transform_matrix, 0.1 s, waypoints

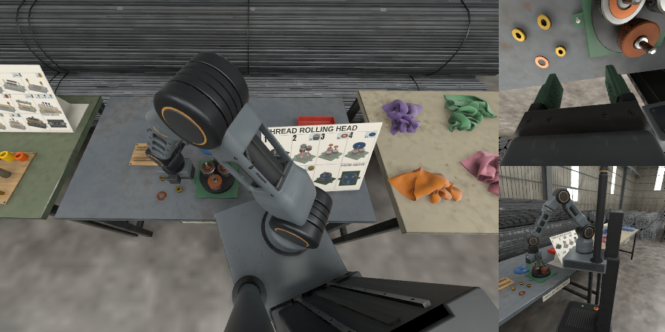R 356 271 140, 0 1 -100, -36 -93 -1, 72. Base. Head -20 63. Camera 0 145 800, 43 -16 -89, -34 -94 0
matrix: 0.934 -0.357 0.000 0.356 -0.357 -0.934 0.008 0.271 -0.003 -0.008 -1.000 0.140; gripper: 0.072
base: 0.000 0.000 0.000
head: -0.351 1.095

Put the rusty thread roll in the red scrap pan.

matrix: 0.934 -0.357 -0.005 0.340 -0.357 -0.934 0.000 0.189 -0.005 0.002 -1.000 0.147
base: 0.000 0.000 -0.001
head: -0.350 1.092
